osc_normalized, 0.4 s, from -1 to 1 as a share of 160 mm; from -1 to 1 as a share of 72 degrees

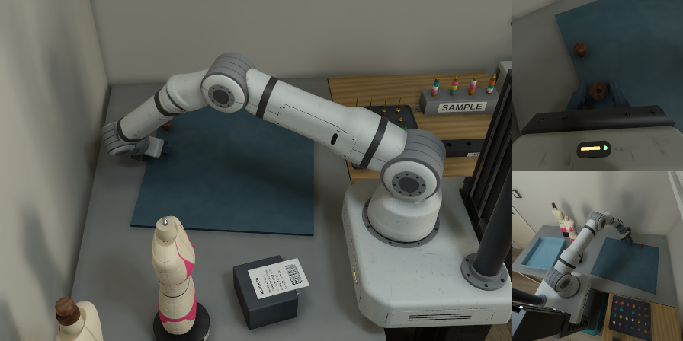R 625 -386 29, -31 -63 -71, -90 43 0, 45. Base. Camera 404 871 1153, -2 -72 -70, -100 4 0

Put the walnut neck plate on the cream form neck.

[-0.002, 0.002, -0.018, 0.000, 0.000, 0.000, 0.60, 0.000, 0.000, 0.000]
